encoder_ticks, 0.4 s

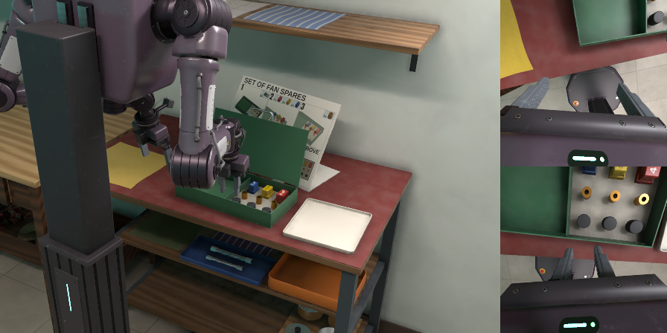R joints -22 10 -21 105 1 -72 10, 340 -125 879, 17 4 -99, 22 -98 -1, 33. L joints -21 29 -42 123 5 -78 32, 273 86 947, 20 -5 -98, -22 -98 0, 110. Torso joints 938. Base. Camera -855 -900 1702, 76 45 -46, 52 -85 3
1803,2162,1811,3247,2055,1230,2160,33,1810,2383,1575,3448,2101,1158,2418,110,938,0,0,2048

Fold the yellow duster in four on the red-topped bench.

1809,2162,1807,3242,2057,1227,2161,33,1801,2374,1590,3446,2094,1161,2409,110,938,9,9,2068
